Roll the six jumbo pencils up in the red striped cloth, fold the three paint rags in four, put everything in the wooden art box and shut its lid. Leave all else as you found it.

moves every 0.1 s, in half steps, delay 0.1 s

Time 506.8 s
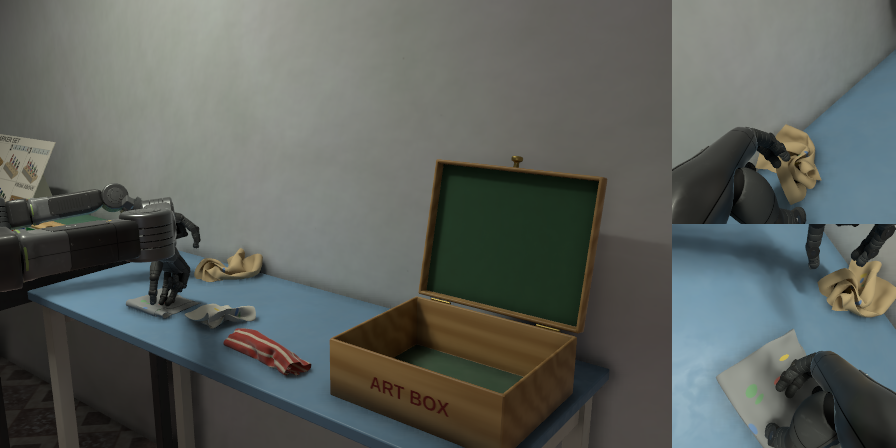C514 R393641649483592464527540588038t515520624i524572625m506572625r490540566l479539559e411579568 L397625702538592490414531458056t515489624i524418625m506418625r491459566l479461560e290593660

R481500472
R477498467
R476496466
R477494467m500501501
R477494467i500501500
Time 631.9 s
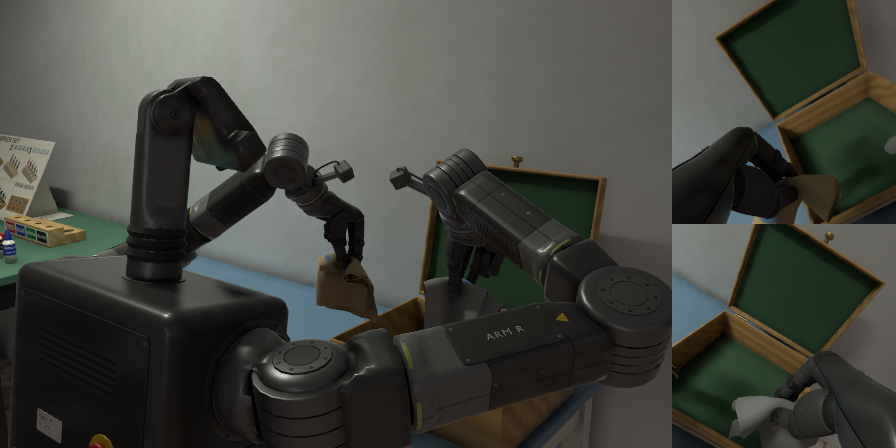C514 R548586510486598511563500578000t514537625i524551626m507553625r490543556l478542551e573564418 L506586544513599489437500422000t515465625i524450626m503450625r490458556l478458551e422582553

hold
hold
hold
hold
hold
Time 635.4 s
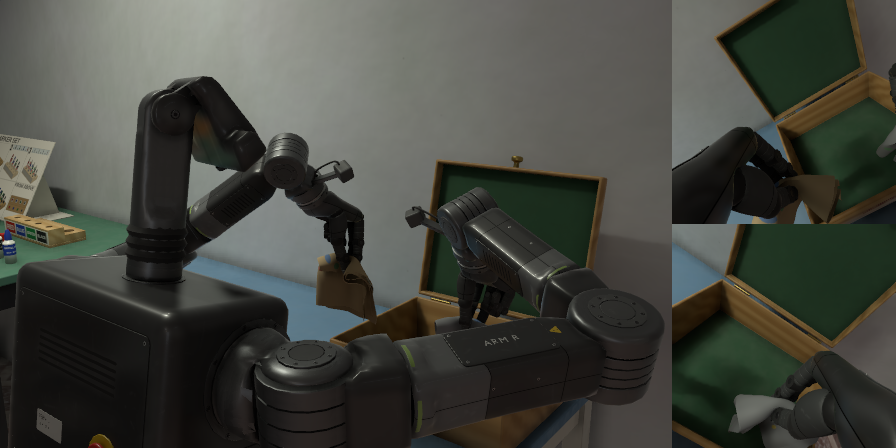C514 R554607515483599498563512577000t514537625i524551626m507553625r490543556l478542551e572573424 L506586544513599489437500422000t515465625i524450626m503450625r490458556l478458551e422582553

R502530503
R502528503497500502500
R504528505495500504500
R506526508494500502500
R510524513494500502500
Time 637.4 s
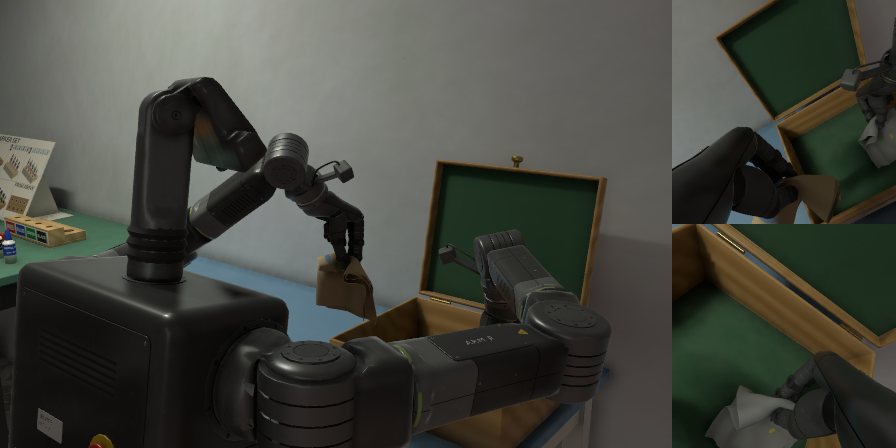C514 R565629529473594481560532573000t514537625i524551626m507553625r490543556l478542551e566581440 L506586544513599489437500422000t515465625i524450626m503450625r490458556l478458551e422582553

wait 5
R499498498
hold
hold
R501502502498500501500
R502506503
R505510506497500502500
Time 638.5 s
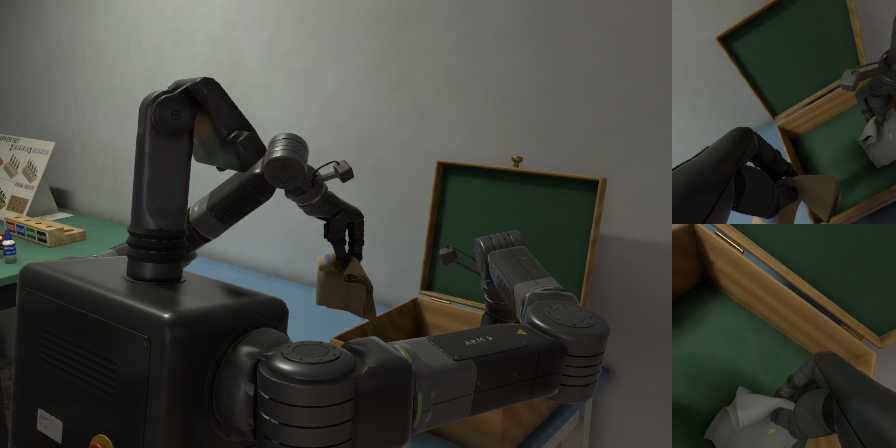C514 R565629529473594480560533573000t514537625i524551626m507553625r490543556l478542551e566581441 L506586544513599489437500422000t515465625i524450626m503450625r490458556l478458551e422582553

R507514509497500502500
R510516510497500502500
R510516510497500502500
R509516511497500502500
R507516509497500502500
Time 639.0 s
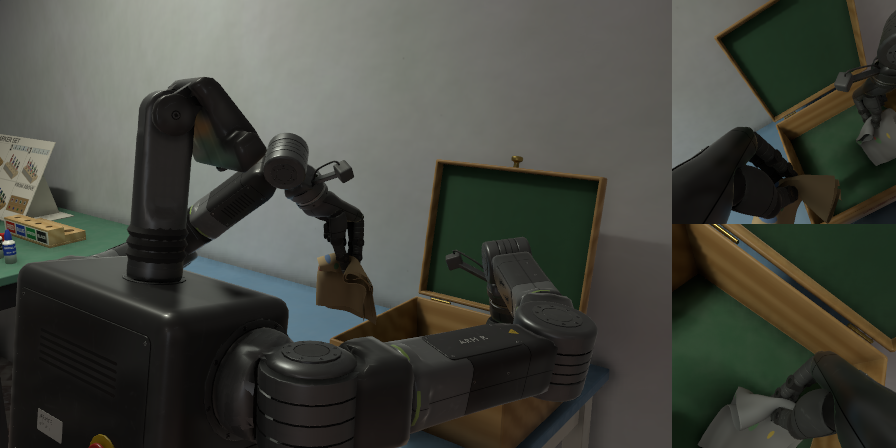C514 R567634532470593477559537572000t514537625i524551626m507553625r490543556l478542551e562583446 L506586544513599489437500422000t515465625i524450626m503450625r490458556l478458551e422582553

R506518508497500502500e486500521
R508518507497500502500
R508516507
R504514505498500501500
R504510502498500501500
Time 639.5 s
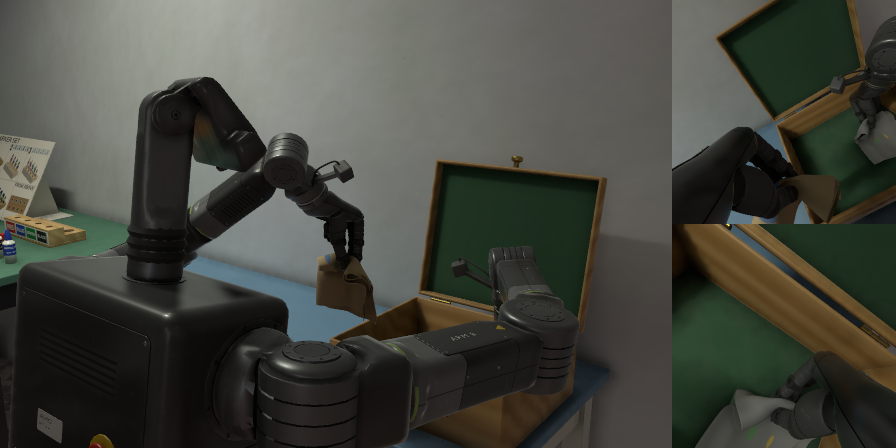C514 R569638534468591475558540571000t514537625i524551626m507553625r490543556l478542551e560583450 L506586544513599489437500422000t515465625i524450626m503450625r490458556l478458551e422582553

R501506502
R500502500
hold
hold
R502498499502502499500
R503498500503502498500t502521492i497491496m499492496r500499502l500499501
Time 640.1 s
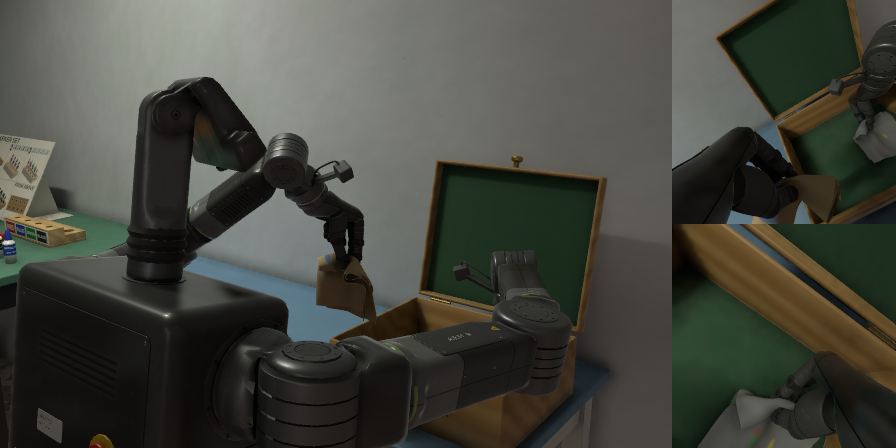C514 R570640535468591474558541571000t514537625i524551626m507552625r490543556l478542551e559584451 L506586544513599489437500422000t515465625i524450626m503450625r490458556l478458551e422582553

R504498502505500496500t501507497i499502499m499501498r500498507l501499503
R505498504506500495500t501503499m499501500r500498506l501497506
R504498505506500495500t501496499i500508499m499506500l501498507
R504498505506500495500t501497499i500504499m500503500r500500502
R504498505506500495500t500492500i500509500m500508500r500500502
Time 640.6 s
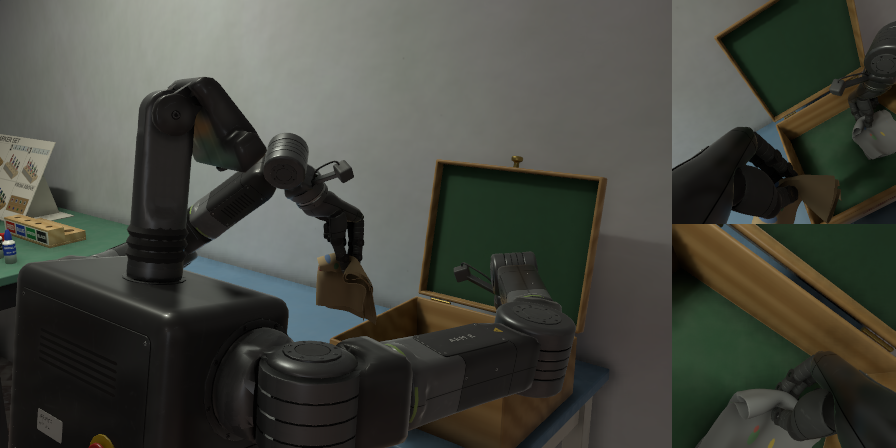C514 R571640536471593478560536572005t515537624i524557625m506557625r490541562l479539558e559585450 L506586544513599489437500422000t515465625i524450626m503450625r490458556l478458551e422582553

R506498505506500495500t500497500i500503500m500503500r500500502l500500501
R504498505506500495500t500493500i500507500m500507500r500500502
R504496505506500495500t500497500i500502500m500503500r500500502
R504496505505500494500t500492500i500507500m500507500
R504496502505500494500t500497500i500503500m500503500
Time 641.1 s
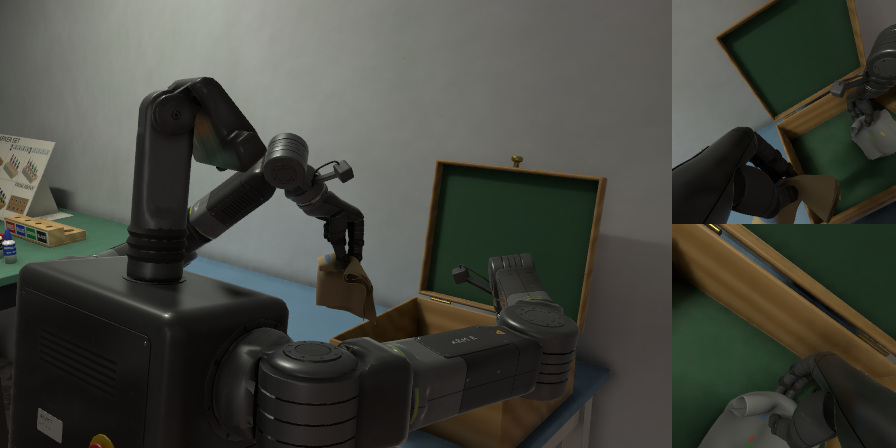C514 R573640538475595483561529574021t515529624i524565625m506565625r490540565l479539559e560585449 L506586544513599489437500422000t515465625i524450626m503450625r490458556l478458551e422582553

R502498503506500495500t500493500i500507500m500507500
R504498502506500495500t500497500i500502500m500502500
R502498503506500495500t500493500i500507500m500507500
R501496502506500495500
Rm500504500
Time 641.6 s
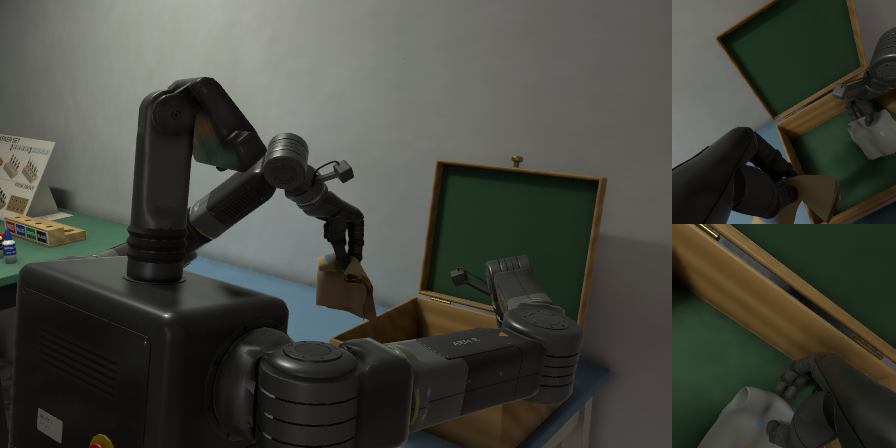C514 R574640539479597488562523575034t515522624i524571625m506572625r490540566l479539559e561585448 L506586544513599489437500422000t515465625i524450626m503450625r490458556l478458551e422582553

hold
hold
R499486498
R498472497
R496456495
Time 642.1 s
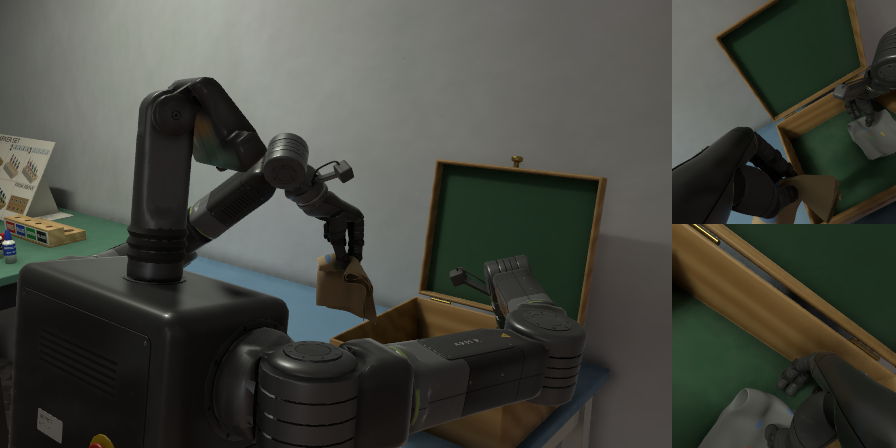C514 R574639540480597489562521575042t515519624i524576625m506575625r490540566l479539559e562585447 L506587544513599489437500422000t515465625i524450626m503450625r490458556l478458551e422582553

R495446491502500499500
R494440489
R495440486504500499500 L500498497
R493442485506500501500e512472480 L505502496
R495442481507500499500 L509508495498500501500
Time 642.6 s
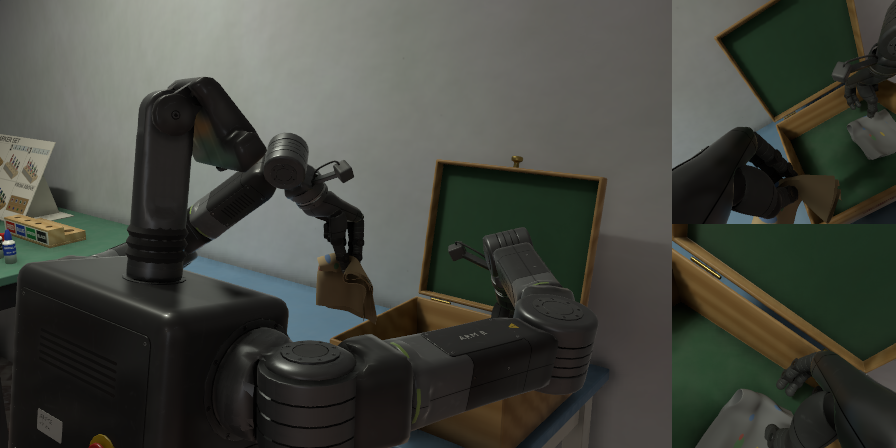C514 R573626537480598491563519576042t515519624i524576625m506575625r490540566l479539559e564580444 L506587544513599489437500422000t515465625i524450626m503450625r490458556l478458551e422582553

R494444479507500499500 L517512492500500503500
R494444476507502499500 L521518491498500504500
R495446474508502501500 L524520489498500504500
R497448470508500501500 L523520490498500504500
R497452464510500503500 L525518490
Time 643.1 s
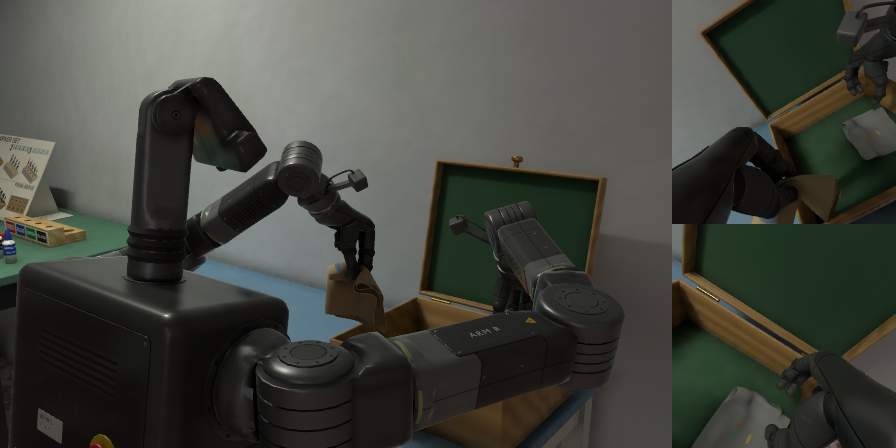C514 R572613532481598498563514576042t515519624i524576625m506575625r490540566l479539559e568575437 L511591542511599488437497422000t515465625i524450626m503450625r490458556l478458551e426583552

R498456458511500501500 L524518492498500504500
R500460454511500501500 L523520490
R502460453511500501500 L523520490498500504500
R502460453511500504500 L524520492498502504500
R502460453511500504500e511492443 L524518492
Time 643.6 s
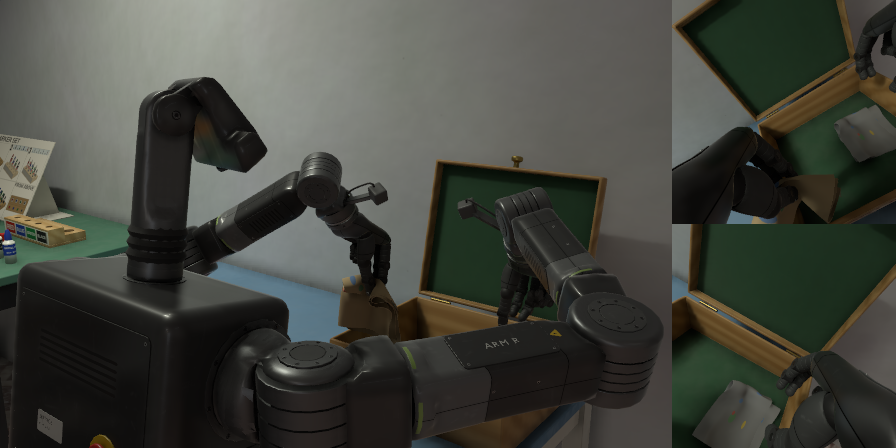C514 R572602522479598508563507577042t515519624i524576625m506575625r490540566l479539559e573573424 L518596540507599486437494423000t515465625i524450626m503450625r490458556l478458551e432585550

R502462453511500504500 L524518492500500503500
R502460453511500501500 L523520490500500503500
R500466457510500503500 L521522491498500504500
R499470463508500501500 L518522494498500504500
R498476471507500502500 L513524497498500504500
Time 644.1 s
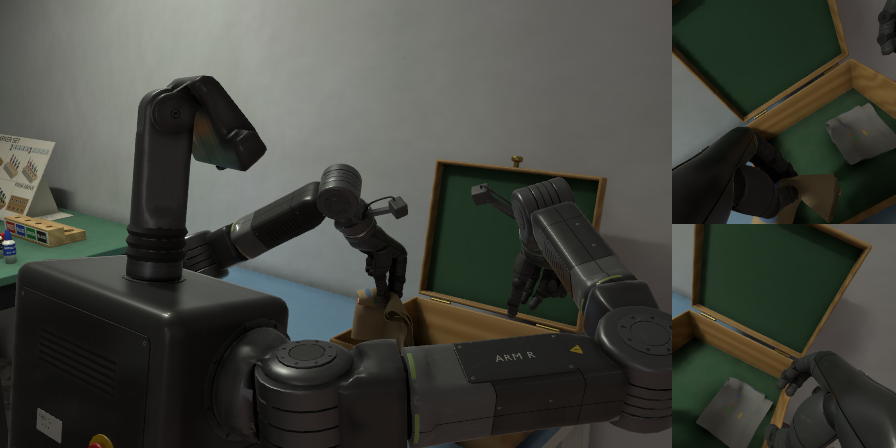C514 R573594511477596517563501577042t515519624i524576625m506575625r490540566l479539559e575572410 L524602538504599485437490423000t515465625i524450626m503450625r490458556l478458551e437586548

R498482478 L509526498498500504500
R499490488503500500500 L506530501497500502500
L504530502495500504500
L502530503
L501530504498500504500
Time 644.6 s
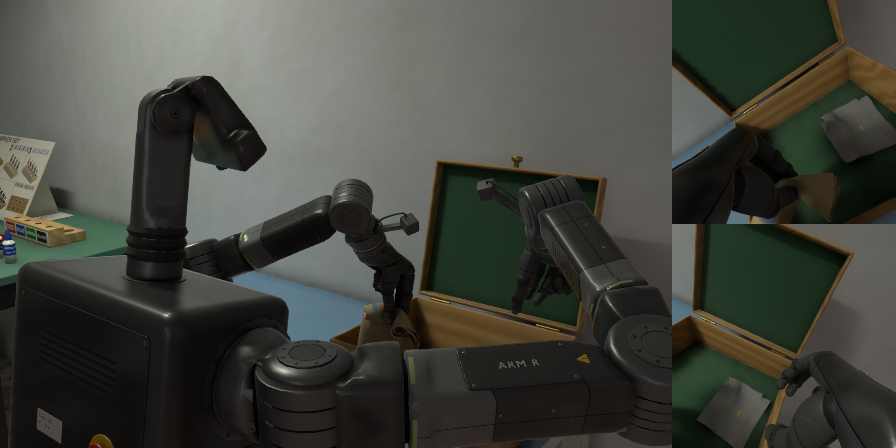C514 R574591508477595520564499577042t515519624i524576625m506575625r490540566l479539559e575572404 L526609538500598482437486424000t515465625i524450626m503450625r490458556l478458551e440589546

L502530506498500504500
L505528506496500505500
L509526511496500505500
L509522515495500506500
L512520519494500505500
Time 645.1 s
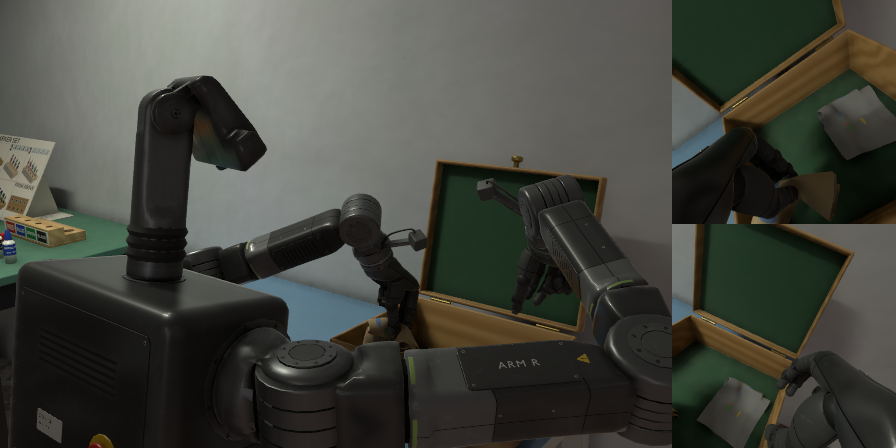C514 R574591508477595520563499577042t515519624i524576625m506575625r490540566l479539559e575572404 L528617540496598479438481424000t515465625i524450626m503450625r490458556l478458551e441592545

L515520519494500505500
L516520521496502505500
L514518522496500505500
L514518522495500504500
L515518519495500504500
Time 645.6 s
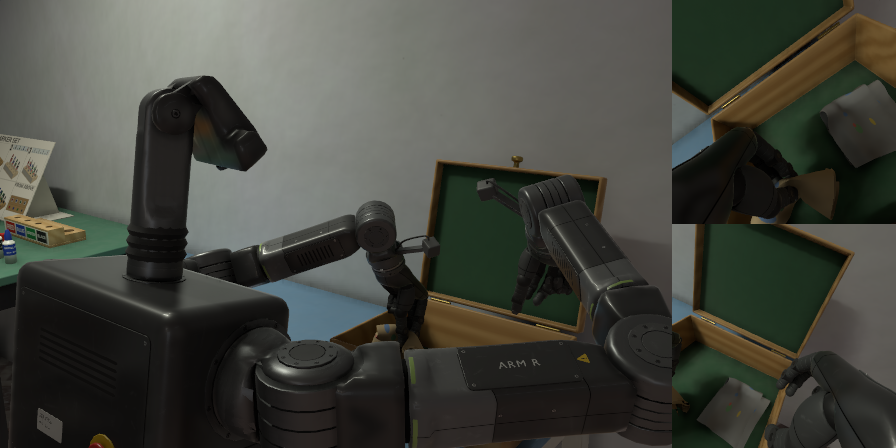C514 R574591508477595520563499577042t515519624i524576625m506575625r490540566l479539559e575572404 L532622545491596475439474425000t515465625i524450626m503450625r490458556l478458551e445593543

L515520519495500504500
L515518519495500504500
L513518520495500504500
L511514517497500502500
L507510512498500501500
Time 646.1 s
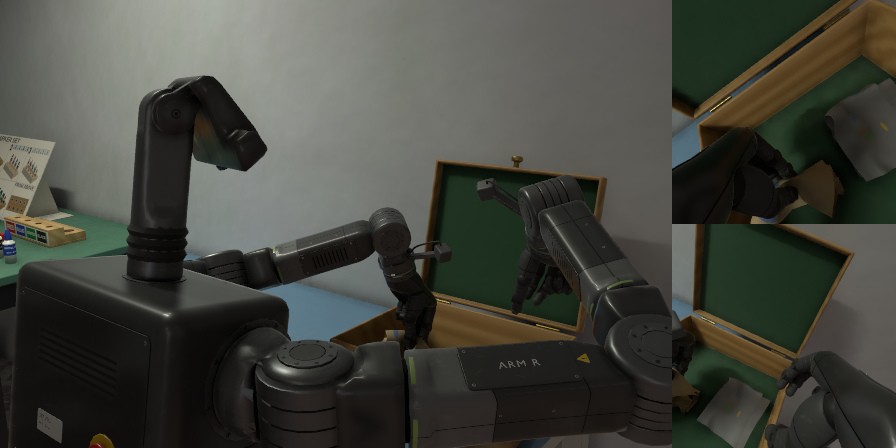C514 R574591508477595520563499577042t515519624i524576625m506575625r490540566l479539559e575572404 L536628550487594470440468427000t515465625i524450626m503450625r490458556l478458551e450592540

L505506509498500501500
hold
hold
L497498500
hold
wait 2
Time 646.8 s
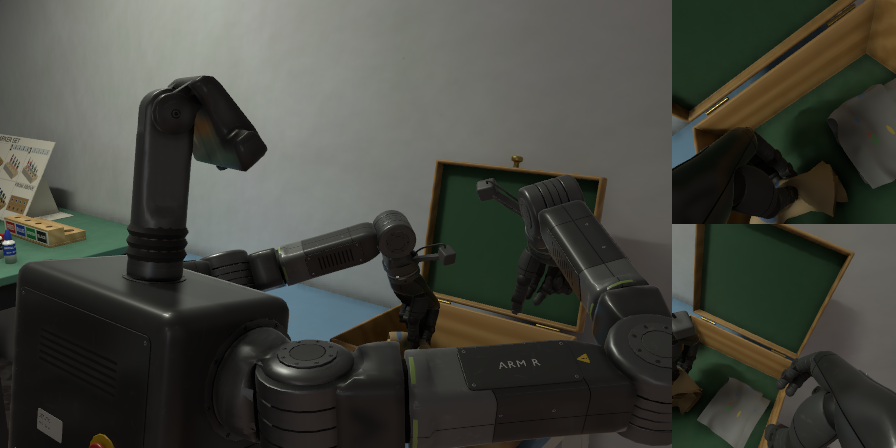C514 R574591508477595520563499577042t515519624i524576625m506575625r490540566l479539559e575572404 L537629552486594469440467427000t515465625i524450626m503450625r490458556l478458551e452592539

hold
R496496501
hold
hold
L496498501
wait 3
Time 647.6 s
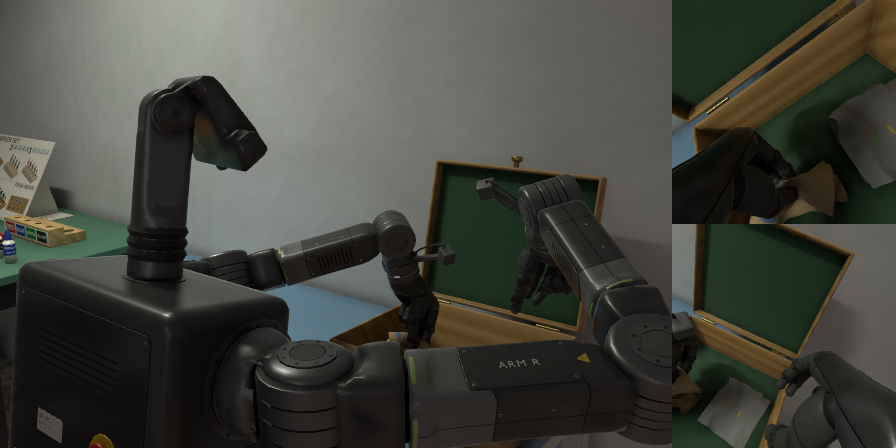C514 R574591508477595520563499577042t515519624i524576625m506575625r490540566l479539559e575572405 L537629552486594469440467427000t515465625i524450626m503450625r490458556l478458551e452592539

L498500501
L501504504498500501500
L505510509497500502500
L507514509497500502500
L509516511497500502500
L509514511497500502500
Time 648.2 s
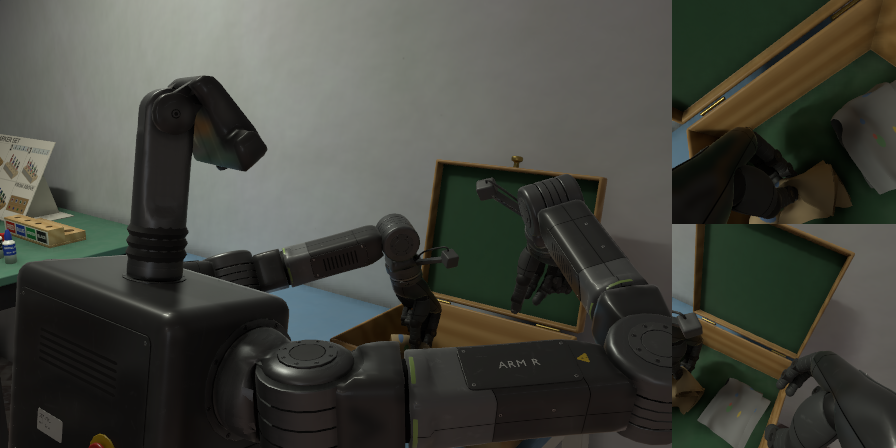C514 R574591508477595520563499577042t515519624i524576625m506575625r490540566l479539559e575572405 L539632553485593468440465428000t515465625i524450626m503450625r490458556l478458551e454592538

L507514512497500502500
L506516511497500502500
L505518509
L503518508497500502500
L503518508
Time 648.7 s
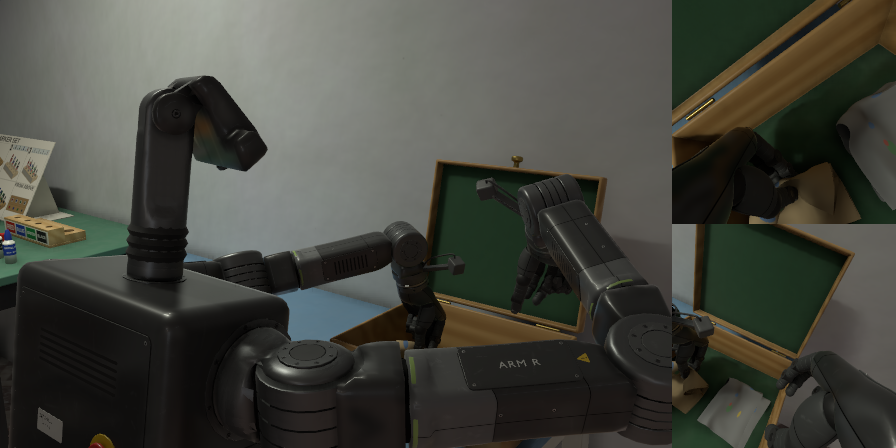C514 R574591508477595520563499577042t515519624i524576625m506575625r490540566l479539559e575572405 L541637556482592465441461429000t515465625i524450626m503450625r490458556l478458551e459591534

L502514506498500501500
L501510504498500501500
L500506503
hold
hold
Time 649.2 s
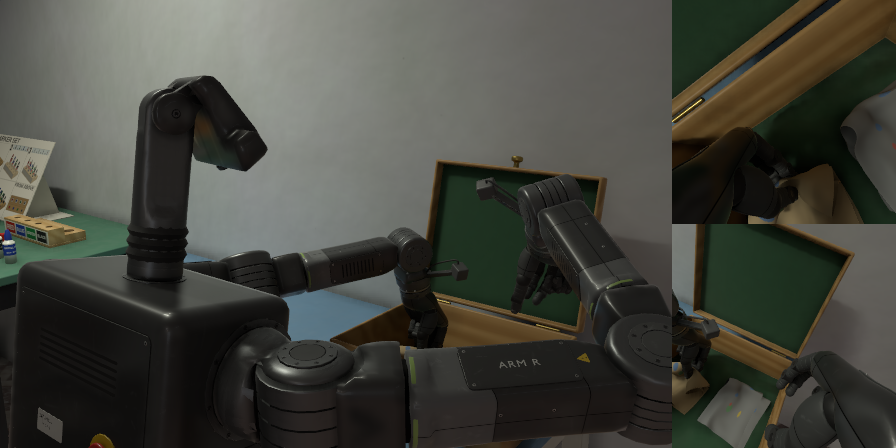C514 R574591508477595520563499577042t515519624i524576625m506575625r490540566l479539559e575572405 L542640557481591463442459430000t515465625i524450626m503450625r490458556l478458551e462590531

hold
L497500502502498499500t503475491i497511496m502509495r499500501
L500500503505498496500t502483495i499505498m502504497r499500503l501501503
L501500504506500495500t500497498i500493500m502493499r500502508l501503505
L502498506505500494500t500496499i500496500m500497500r500501506l500502504
L502498506505500494500t500503499i499491499m500492500r500501503
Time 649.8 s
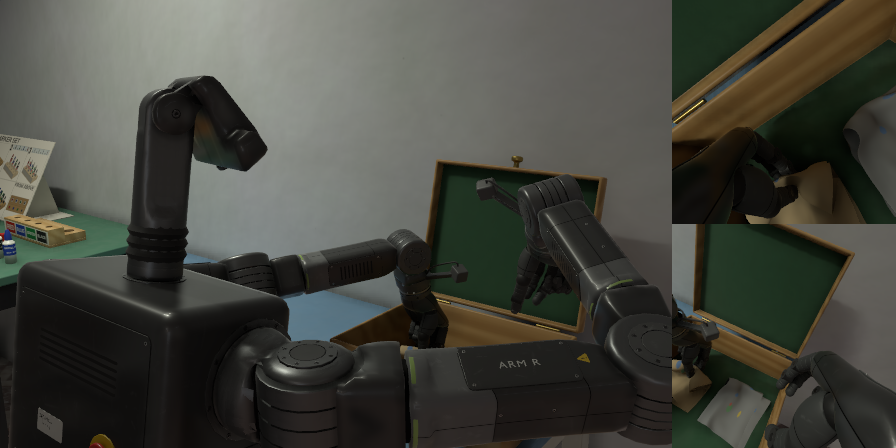C514 R574591508477595520563499577042t515519624i524576625m506575625r490540566l479539559e575572405 L543640559484593466441463428003t515463624i524445626m506444625r490459563l478461556e461591532

L502498506506500495500t500502500i500495499m500496500r500500502l500500502
L502498506506500495500t500508499i500492499m500491499r500500502
R497498500 L502496506506500495500t500503500i500498500m500498500r500500502l501500502
L502496506506500495500t500507500i500494500m500494500r500500502l501500502
L502498506506500495500t500504500i500497500m500497500
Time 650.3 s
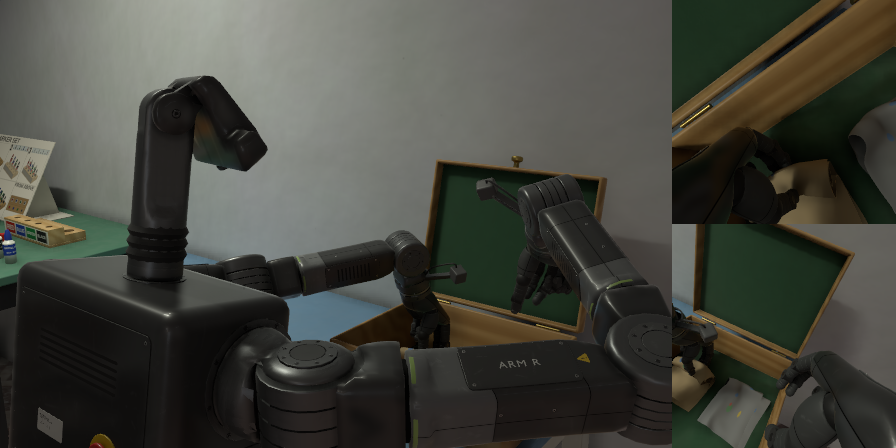C514 R574591508477595520563499577042t515519624i524576625m506575625r490540566l479539559e575572405 L544640561487595471440470426018t515469624i524437625m506437625r490459565l479461558e460592533

L502498506505500494500t500508500i500492500m500492500
L502498503505500494500t500503500i500497500m500498500e495498506
L502496503506500495500t500507500i500493500m500494500
L501496504506500495500t500503500i500497500m500497500
L500496503506500495500t500506500i500494500m500494500
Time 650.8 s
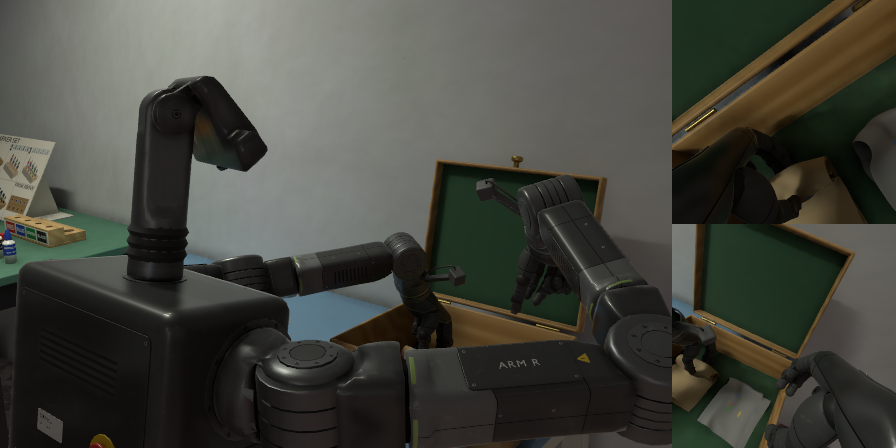C514 R574591508477595520563499577042t515519624i524576625m506575625r490540566l479539559e575572405 L546640562491597475439475425033t515477624i524429625m506429625r490459566l479461559e458593534

L497498502506500495500
hold
L497498500
hold
hold
